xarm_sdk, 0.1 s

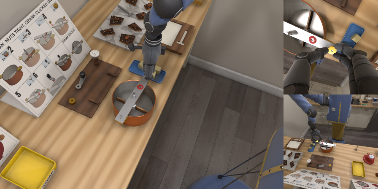R 705 -118 115, -1 1 -100, 42 -91 -1, 14, tips 0 -18 176, 15 20 178, -15 18 177. Camera 467 454 901, 22 -50 -84, -86 -50 7
arm.set_servo_cartesian([704.8, -118.1, 115.2, -179.4, 0.3, 24.5])
arm.set_gripper_position(78)
arm.move_thumb(0.0, -17.9, 175.8)
arm.move_index(15.2, 19.6, 177.5)
arm.move_middle(-15.2, 17.8, 177.1)

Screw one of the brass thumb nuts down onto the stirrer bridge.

arm.set_servo_cartesian([706.5, -117.0, 115.8, -179.7, 0.4, 0.1])
arm.set_gripper_position(0)
arm.move_thumb(0.0, 0.1, 167.9)
arm.move_index(15.2, 5.6, 172.6)
arm.move_middle(-15.2, 6.6, 173.1)
